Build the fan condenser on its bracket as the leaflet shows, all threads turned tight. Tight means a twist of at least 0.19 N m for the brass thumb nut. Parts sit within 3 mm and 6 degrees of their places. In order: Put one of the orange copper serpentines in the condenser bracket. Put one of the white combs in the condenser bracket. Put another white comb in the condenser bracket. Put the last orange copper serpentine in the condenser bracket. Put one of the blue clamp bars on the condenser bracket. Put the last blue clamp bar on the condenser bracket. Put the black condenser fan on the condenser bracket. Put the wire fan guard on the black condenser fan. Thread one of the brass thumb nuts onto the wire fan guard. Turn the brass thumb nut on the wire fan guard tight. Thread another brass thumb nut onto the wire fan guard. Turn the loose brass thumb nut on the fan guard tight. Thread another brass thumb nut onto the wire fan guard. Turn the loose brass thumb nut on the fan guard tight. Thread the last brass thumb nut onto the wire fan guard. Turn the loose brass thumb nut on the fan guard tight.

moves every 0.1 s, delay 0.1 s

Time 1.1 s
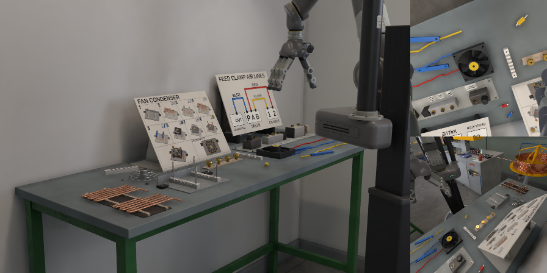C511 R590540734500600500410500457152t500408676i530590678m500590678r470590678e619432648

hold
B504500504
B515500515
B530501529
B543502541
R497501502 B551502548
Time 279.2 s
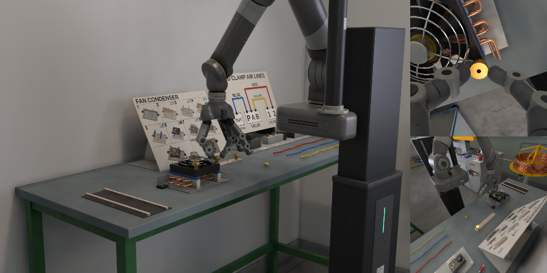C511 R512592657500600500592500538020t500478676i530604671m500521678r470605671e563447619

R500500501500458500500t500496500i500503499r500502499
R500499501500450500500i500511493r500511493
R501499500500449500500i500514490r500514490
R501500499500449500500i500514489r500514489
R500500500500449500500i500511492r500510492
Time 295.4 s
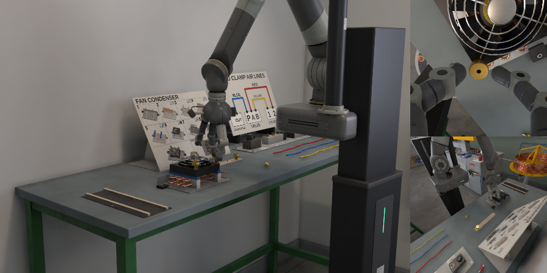C511 R512592657500600500469500595029t500473676i530625657m500526678r470624657e563440639

R501506500
hold
R500501501
hold
hold
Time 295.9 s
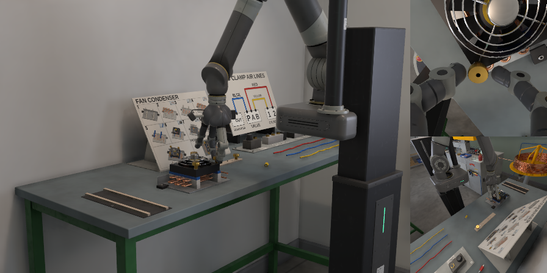C511 R512594658500600500470500595029t500473676i530624658m500526678r470624657e561441638

Rt500504500m500497500
Rt500511500m500489500
hold
Rt500501499m500499499
R500500500t500508496i500499501m500487494r500496503
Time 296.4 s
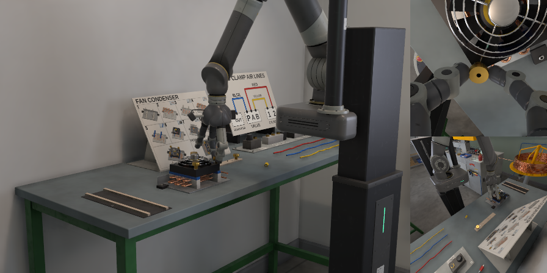C511 R512594657500600500470500595020t500477677i530624658m500521679r470624657e561441638

Rt500517491i500495504m500473486r500494505
Rt500522490i500491507m500466483r500492506
Ri500491507m500468484r500492506
Rt500523490i500492506m500466483r500492506
Ri500492505m500466484r500492505
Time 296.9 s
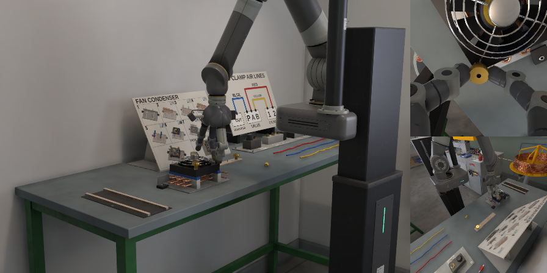C511 R512595657500600500470500595018t500478675i530615665m500520677r470616664e560441638

R500499500500502500500i500492505r500492505
R500499500500514500500i500492505r500492505
R500499500499527500500i500492505r500494504
R500499500499532500500i500492505r500494504
R500499500500533500500r500493504e501504483
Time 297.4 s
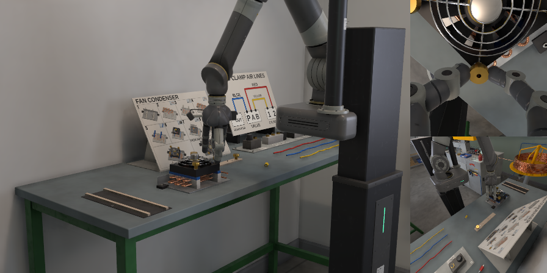C511 R512595657500600500497500600018t500478675i530603673m500520677r470605671e560442636

R500499500500533500500r500493504
R500499500500531500500r500493504
R500499500500519500500
hold
hold
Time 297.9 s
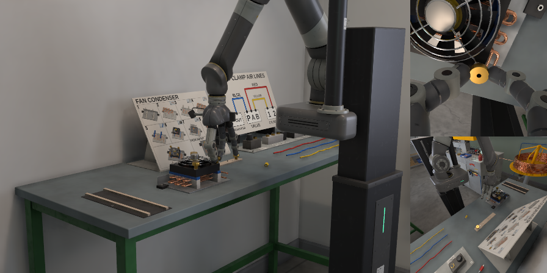C511 R512595657500600500544500590018t500479675i530599675m500520677r470596676e560444629

hold
hold
R500498501
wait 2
Rt500512496m500482493
Rt500501500m500499500
R500498500t500499500m500501500
R500499500500501500500t500498500m500503500
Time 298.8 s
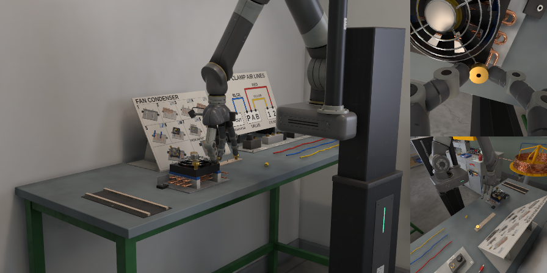C511 R512594657500600500543500590020t500477676i530599675m500521678r470595676e561444629

Rt500498499
hold
hold
hold
R501500500500489500500
R501500500500468500500t500499500i500513492m500501500r500514492
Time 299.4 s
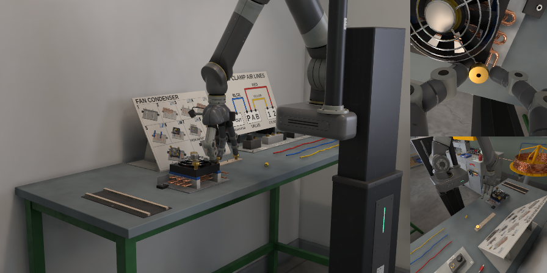C511 R512594657500600500544500590025t500475675i530599675m500523678r470595676e561444629

R500499501500455500500t500498501i500519488m500502500r500519489
R500499501500451500500i500519487r500523485
R500500500500462500500t500498501i500512491r500517488
R500500499499483500500i500506495r500511492
Rr500506495
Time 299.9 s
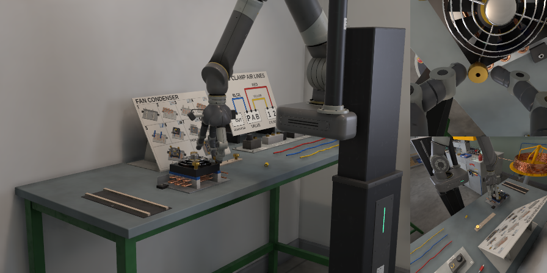C511 R512594657500600500470500595028t500473676i530617664m500525678r470620661e561441638

Ri500505496
Ri500505496r500501499
Ri500504496
Rr500503497
R501501501i500503497r500504496
Ri500503497
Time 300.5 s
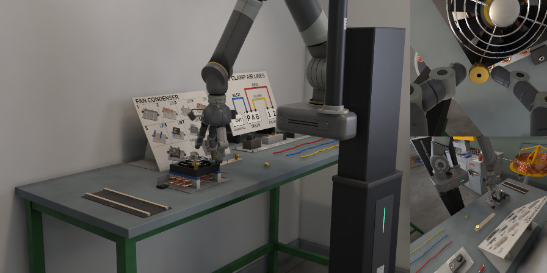C511 R512594657500600500469500595029t500473676i530621660m500525678r470622660e561441639

hold
hold
Rt500508500m500493500r500504497
Rt500511500m500489500
hold
Rt500505498i500503497m500492497r500500499
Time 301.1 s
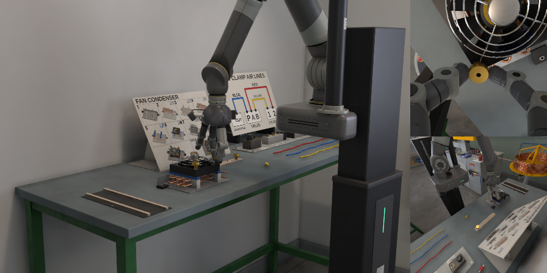C511 R512594657500600500469500595020t500478676i530620661m500521678r470624658e560441639

Rt500514493i500499500m500478489r500495504
Rt500522488i500496503m500466481r500493506
Rt500523489i500494504m500466482r500492506
R500499500t500525489i500495503m500465482r500492506
Ri500497502m500465483r500492506
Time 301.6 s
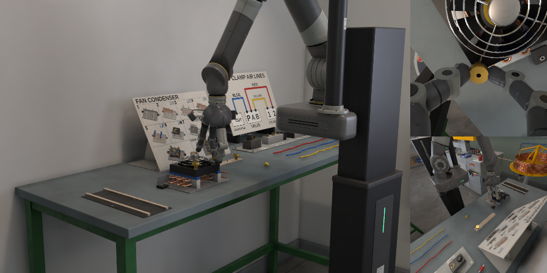C511 R512595657500600500469500595017t500479675i530611668m500519677r470616664e560441639

Rr500492505
R500499500500508500500i500502499r500492505
R500499500500521500500r500492505
R500499500500530500500t500524490r500492505
R500499500500533500500r500492505e501505483
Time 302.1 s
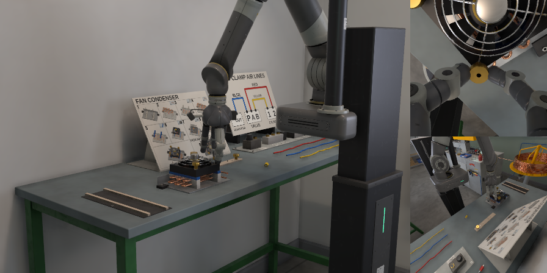C511 R512594657500600500490500600017t500479675i530607671m500520677r470605671e560441637

R500499500500534500500r500492504
R500499500500534500500
R500499501500526500500
R500499501500512500500r500498501
hold
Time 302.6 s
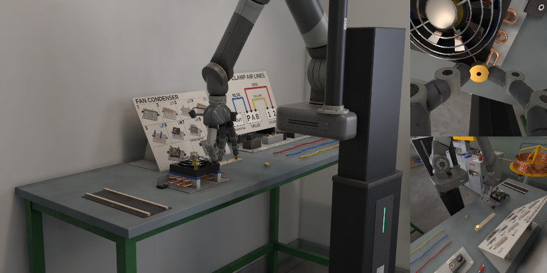C511 R513594657500600500543500590017t500479676i530608670m500520677r470596676e561444629

hold
Rt500512496m500481493
Rt500501500m500499500r500501500
Rt500499500m500501500
Rt500498500m500503500
Rt500497499m500503499
Rt500497499
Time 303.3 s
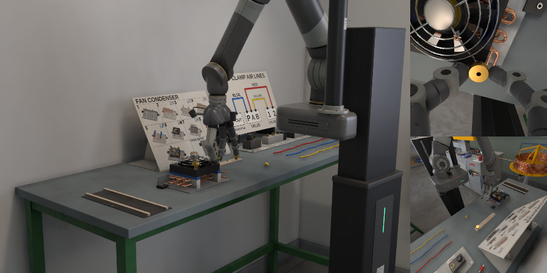C511 R512594657500600500545500590022t500476676i530608670m500522678r470596676e561444629

R500500500m500502500
hold
R500500500500488500500t500499500i500507495r500512493
R501500500500468500500i500511491r500515491
R500500501500455500500m500501500r500516490
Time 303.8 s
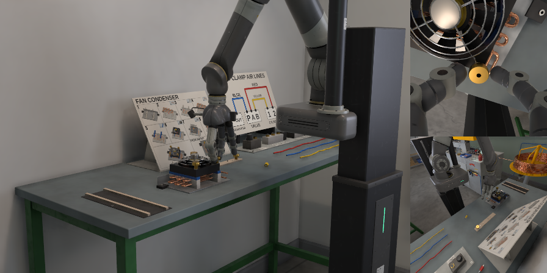C511 R512594657500600500531500595027t500473675i530611668m500524678r470601674e561443630

R500500501500451500500i500509493r500516489
R500499500500462500500i500509493r500514489
R500499500500483500500r500511492
Rt500499500r500506495
Ri500504497
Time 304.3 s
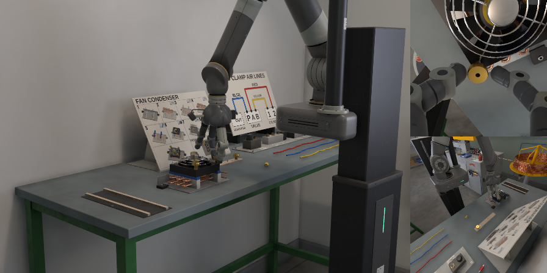C511 R512594658500600500469500595028t500473675i530622660m500525678r470623659e561441639

Rr500501499
R501500500t500508500m500493500
Rt500511500m500489500
Rt500511500
Rt500504498i500500499m500492497r500498502
Rt500513494i500497503m500478490r500493506
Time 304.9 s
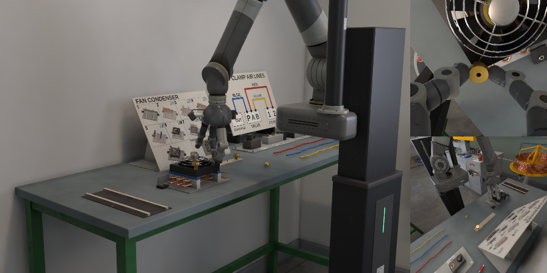C511 R512594657500600500470500595019t500478676i530623658m500521679r470624657e561441639

Rt500521489i500493505m500466481
Rt500522489i500492506m500466482r500492506
Rt500524489i500492506m500464482r500492506
Ri500492505r500492506
Ri500492505r500492505
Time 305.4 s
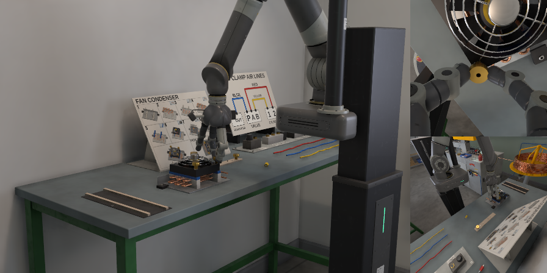C511 R512594657500600500470500595017t500478675i530614665m500519677r470615664e560441639

R500499500500507500500i500492505r500492505
R500499500500521500500i500492505r500492505
R500499500500531500500i500492505r500492505
R500499500500533500500i500493503r500492505
R498499500500533500500
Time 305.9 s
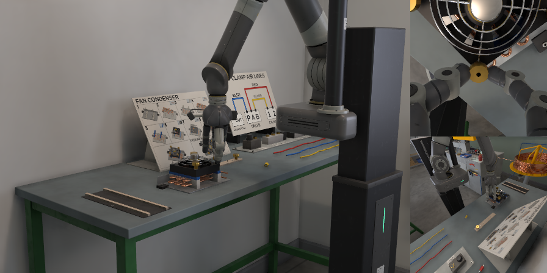C511 R513594657500600500497500600017t500479675i530602673m500519677r470604672e561442635

R497499501499534500500e500506484
R496499501500527501500i500497501m500465482r500499500
hold
R494499502500503501500
Rt500523490r500498500
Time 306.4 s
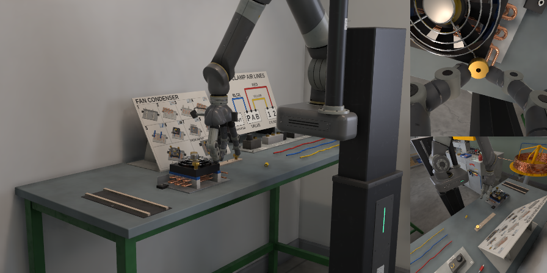C511 R514594657500600500543500590014t500479675i530596675m500517677r470598675e561444629

hold
Rt500512496m500482493r500499500
Rt500499500m500499500r500502500
Rt500498500m500501500
Rt500497500m500502500r500501500
Rt500497499m500502499
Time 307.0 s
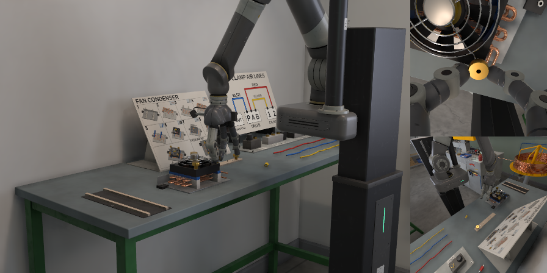C511 R513594657500600500544500590019t500477676i530595676m500520678r470598675e561444629

R499500501500500500500t500494500i500509496m500506500r500507496
Rt500493500i500519490m500507500r500516491
Ri500520488r500520487
R500500500t500498500i500516489m500503500r500518487
Ri500512490r500511491
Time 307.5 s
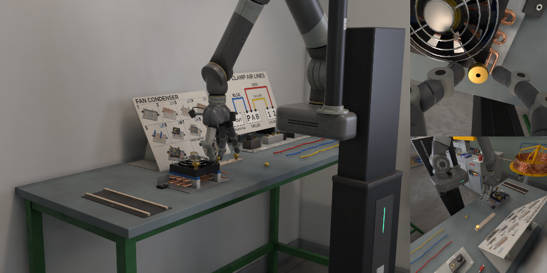C511 R512594657500600500544500590034t500470675i530611668m500528678r470612667e561444629

Ri500509493r500510492
Ri500506495r500508493
Rr500504497
Ri500501499
R500494500
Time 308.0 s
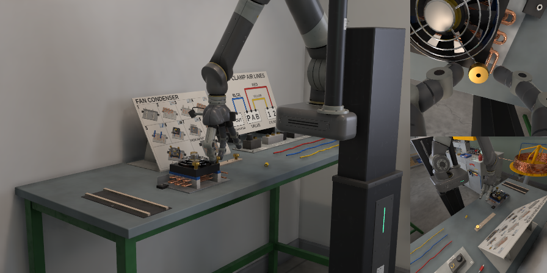C511 R512594657500600500544500590035t500470675i530624658m500528678r470625657e561444629

R500482500
R503476508500492500500r500501499
R507479523500478500500
R509486536500468500500
R510493542500462499500r500502498
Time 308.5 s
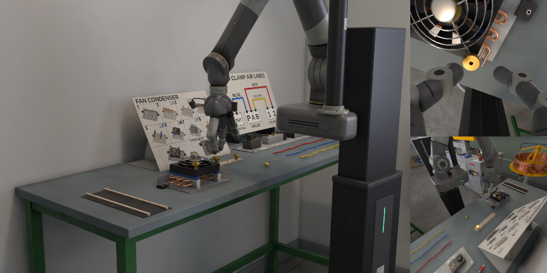C511 R513587660500600500535500594035t500470675i530624657m500528678r470623658e568438635

R511498543500459499500
R510500541500460500500
R510501541501462500500
R511503541501462500500
R511504540500462500500
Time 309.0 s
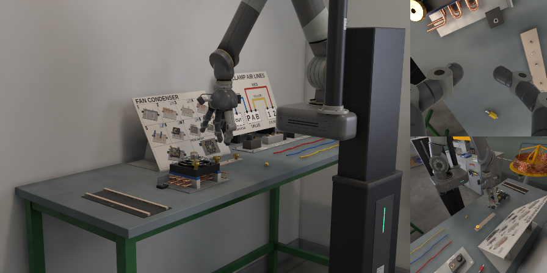C511 R519584685500600500455500589035t500470675i530624657m500528678r470623659e568435653

R510506539500463500500
R510508539501463500500
R510510539501463500500
R510512539500463500500e489508528
R510513541500462500500
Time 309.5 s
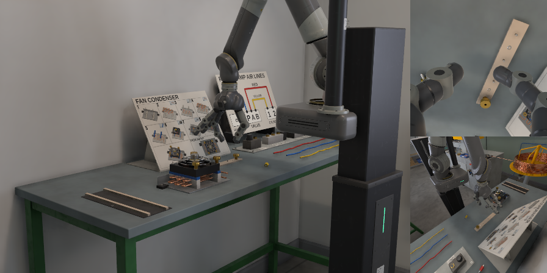C511 R525588707500600500407500536035t500470675i530624657m500528678r470623659e565437668

R510515541501462500500
R511516540501462500500
R511516539500463500500
R510515538500464501500
R508515530500472501500
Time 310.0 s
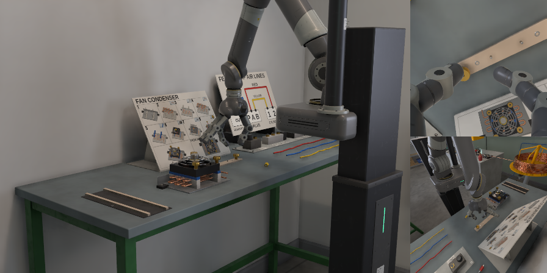C511 R531596727501600500404500471035t500470675i530624657m500528678r470623659e561443688

R505515518501483500500
R502510508501492500500
hold
hold
hold
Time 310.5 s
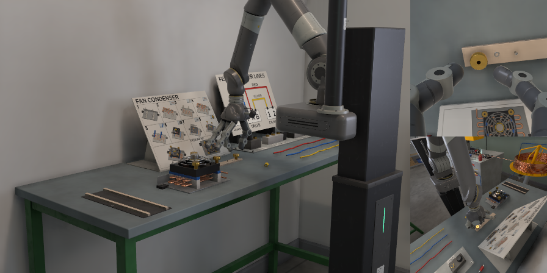C511 R534603739500600500422500437035t500470675i530624657m500528678r470623659e562448699

hold
R500508499
R501515498
R501515499500501500500
R501511499
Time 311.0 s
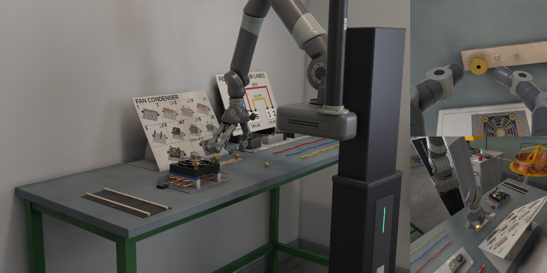C511 R534606738500600500422500438035t500470675i530624657m500528678r470623659e560449701

R500506499
hold
R500500500
hold
Rt500503500m500496500r500502498
Rt500511500m500488500
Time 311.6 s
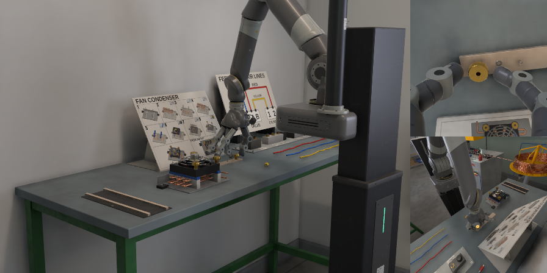C511 R534609738500600500421500438035t500470675i530624657m500528678r470623659e559451703

hold
Rt500504501m500497500
Rt500501499i500498502m500496498r500501499
Rt500502498i500493506m500494497r500497502
Rt500505498m500491497r500495504
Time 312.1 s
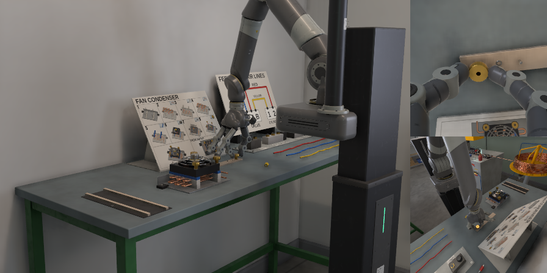C511 R534609738500600500421500438022t500476676i530624657m500521678r470622660e559451702

Ri500492506m500493498r500495504
Ri500492506r500497502
Ri500492506
Ri500492505
Ri500492505r500502498
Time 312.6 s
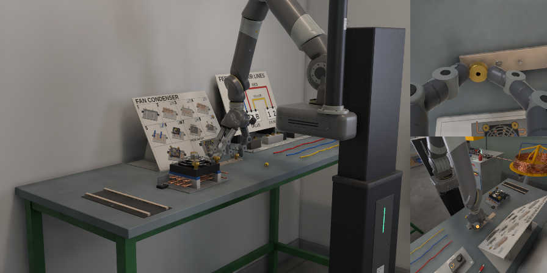C511 R534609738500600500421500438020t500477675i530613666m500520678r470610669e559451703

hold
Ri500495503
R500499500
R500494500
R500489500
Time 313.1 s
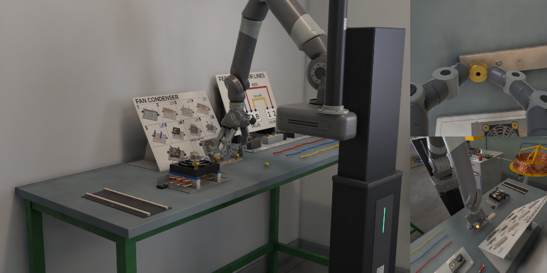C511 R534609738500600500421500438020t500477675i530604672m500520678r470606671e559451702

R499484499500499500500
R496480494500496500500
R487480482500488500500e504487478
R478481468500480500500
R472481459500475500500
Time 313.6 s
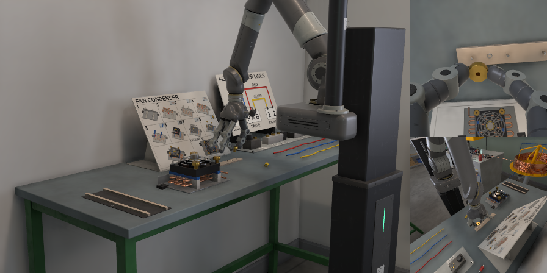C511 R531600734500600500427500431020t500477675i530603672m500520678r470606671e562445695

R469481455500472500500
R468482454500471500500
R468483453500471499500
R467485453499470499500
R467486453499470500500
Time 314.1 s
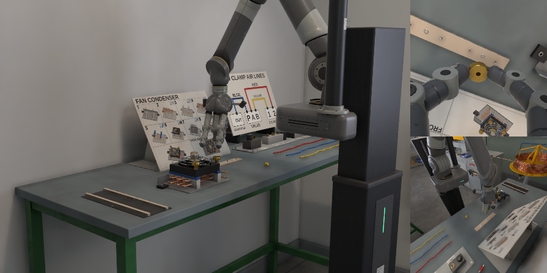C511 R514590710500600501473501404020t500477675i530603672m500520678r470606671e564440682

R467489453499470500500e493500485
R467492452499470500500
R466495452500470500500
R466496452500470501500
R466498451499470501500
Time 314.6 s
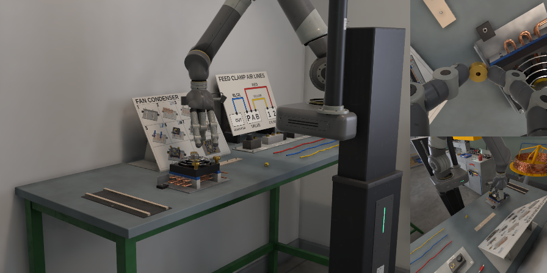C511 R497585686501600500525500403020t500477675i530603672m500520678r470606671e559441674

R466499452499470500500
R469500456500472500500
R474502462500476501500
R483507475499484501500e484511493
R491512488499492501500
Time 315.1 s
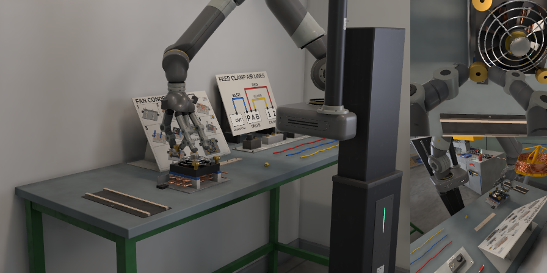C511 R477584658501600501576500435020t500477675i530603672m500520678r470606671e548447670

R497509496
hold
hold
hold
R500505501
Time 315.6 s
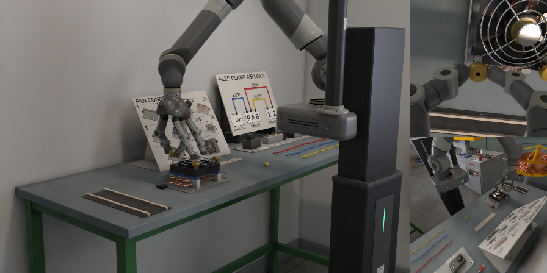C511 R475588655500600500581500441020t500477675i530603672m500520678r470606671e545449669

R500509502
R500508501
R500506501
R501505500
R500505500
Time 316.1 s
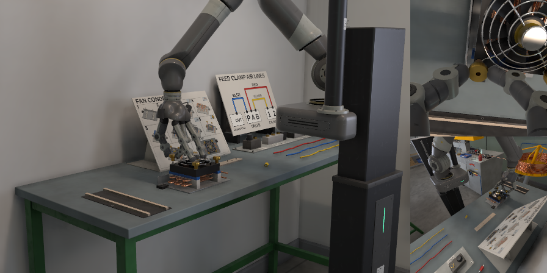C511 R475591655500600500581500441020t500477675i530603672m500520678r470606671e543451669

R500503500
R500501500500503500500
R500500501500521500500
R500500501500540500500
R500500500500548500500
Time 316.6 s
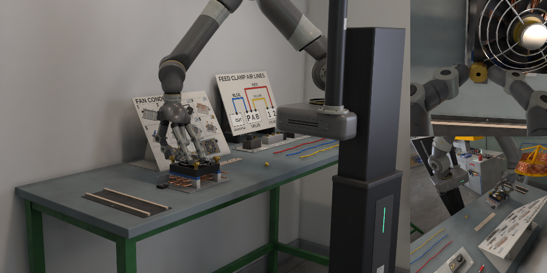C511 R475593655500600500577500436020t500477675i530603672m500520678r470606671e542452668

R499501500500550500500
R499500500501549500500e501499479
R500500500501549500500
R499500500501549500500
R499499500500549500500
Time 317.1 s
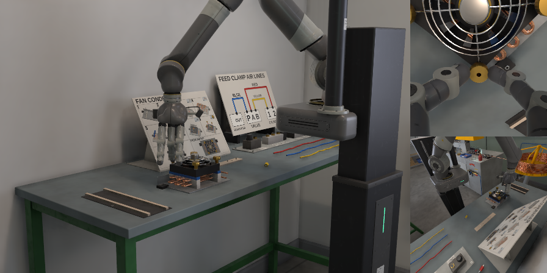C511 R475593655500600500485500401020t500477675i530603672m500521678r470606671e542451659

R499499501500549501500
R499499501500549501500e501500480
R500499501500549500500
R500499501500548499500
R500499501500548500500r500506496
